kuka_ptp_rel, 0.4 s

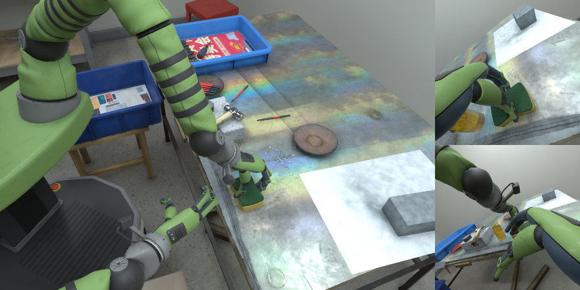R joints 46 91 66 102 -36 22 -12, 570 67 792, -41 80 -44, 81 54 23, 88, tips 15 -11 143, 23 92 144, 6 93 144. L joints -23 54 -20 99 -79 34 124, 694 197 725, 0 0 -100, -71 -70 0, 43, tips 15 -12 146, 23 -70 145, 6 -71 145. Torso joints 384. Camera 837 -318 1462, -28 63 -72, 91 42 0

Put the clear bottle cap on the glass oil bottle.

L: PTP_REL {A1 0.45, A2 -1.17, A3 0.55, A4 -0.42, A5 1.09, A6 0.40, A7 -2.61}
L: GRIP(28.3)
